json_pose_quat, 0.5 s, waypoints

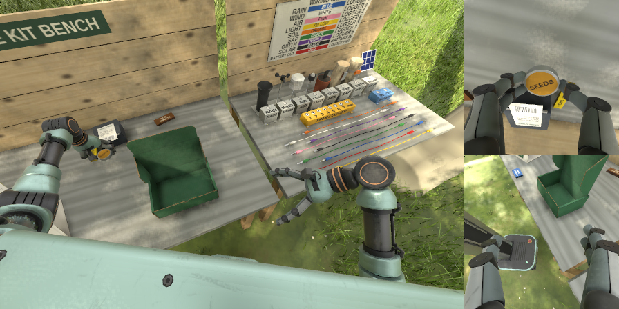R 336 -101 250, -6 74 -67, 100 8 -1, 126, tips 0 -74 146, 12 74 146, -12 73 147. L 508 635 82, 22 10 -97, -59 80 -5, 49, tips 0 34 145, 12 -32 146, -12 -32 146. Base. Head 7 56. Camera 123 10 761, 55 7 -83, 12 -99 0
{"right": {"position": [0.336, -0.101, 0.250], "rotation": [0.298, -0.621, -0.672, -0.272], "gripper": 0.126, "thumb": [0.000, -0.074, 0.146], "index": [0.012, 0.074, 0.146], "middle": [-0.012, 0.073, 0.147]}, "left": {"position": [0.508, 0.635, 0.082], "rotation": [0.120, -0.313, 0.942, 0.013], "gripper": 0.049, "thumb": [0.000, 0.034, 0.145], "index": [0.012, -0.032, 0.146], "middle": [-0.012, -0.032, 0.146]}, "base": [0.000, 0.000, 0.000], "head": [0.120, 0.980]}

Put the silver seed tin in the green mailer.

{"right": {"position": [0.337, -0.102, 0.249], "thumb": [0.000, -0.074, 0.145]}, "left": {"position": [0.464, 0.614, 0.090], "rotation": [0.119, -0.310, 0.940, 0.081], "gripper": 0.034, "thumb": [0.000, 0.017, 0.141], "index": [0.012, -0.019, 0.144], "middle": [-0.012, -0.020, 0.144]}, "head": [0.118, 0.980]}
